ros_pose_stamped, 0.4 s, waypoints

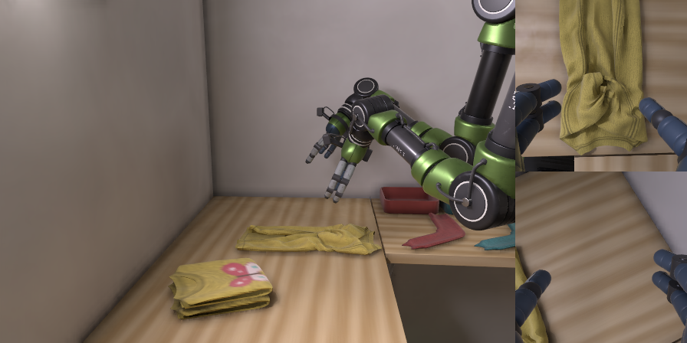R 546 -397 188, 56 -12 -82, -22 -98 0, 99, tips 0 -59 146, 12 58 147, -12 58 147. L 456 -155 147, 40 3 -91, 6 -100 0, 75, tips 0 46 145, 12 -46 146, -12 -47 147. Base. Camera 283 991 467, 31 -92 -23, -95 -31 -3
right_pose: {position: {x: 0.5461, y: -0.3971, z: 0.1875}, orientation: {x: 0.948, y: -0.105, z: 0.298, w: 0.032}}
right_gripper: {position: 0.0994}
right_thumb: {thumb_x: 0.0000, thumb_y: -0.0586, thumb_z: 0.1460}
right_index: {index_x: 0.0115, index_y: 0.0579, index_z: 0.1469}
right_middle: {middle_x: -0.0115, middle_y: 0.0578, middle_z: 0.1469}
left_pose: {position: {x: 0.4562, y: -0.1550, z: 0.1469}, orientation: {x: -0.978, y: -0.027, z: -0.206, w: 0.008}}
left_gripper: {position: 0.0751}
left_thumb: {thumb_x: 0.0000, thumb_y: 0.0461, thumb_z: 0.1454}
left_index: {index_x: 0.0115, index_y: -0.0457, index_z: 0.1461}
left_middle: {middle_x: -0.0115, middle_y: -0.0466, middle_z: 0.1466}
base: {forward: 0.0000, left: 0.0000, turn_left: 0.000}

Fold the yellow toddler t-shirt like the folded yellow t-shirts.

right_pose: {position: {x: 0.5462, y: -0.3971, z: 0.1874}, orientation: {x: 0.948, y: -0.105, z: 0.298, w: 0.031}}
right_gripper: {position: 0.0997}
right_thumb: {thumb_x: 0.0000, thumb_y: -0.0585, thumb_z: 0.1459}
right_index: {index_x: 0.0115, index_y: 0.0578, index_z: 0.1468}
right_middle: {middle_x: -0.0115, middle_y: 0.0578, middle_z: 0.1467}
left_pose: {position: {x: 0.4598, y: -0.1653, z: 0.0984}, orientation: {x: -0.993, y: 0.048, z: -0.103, w: 0.004}}
left_gripper: {position: 0.0420}
left_thumb: {thumb_x: 0.0000, thumb_y: 0.0282, thumb_z: 0.1454}
left_index: {index_x: 0.0115, index_y: -0.0271, index_z: 0.1461}
left_middle: {middle_x: -0.0115, middle_y: -0.0287, middle_z: 0.1466}
base: {forward: 0.0002, left: 0.0001, turn_left: 0.000}
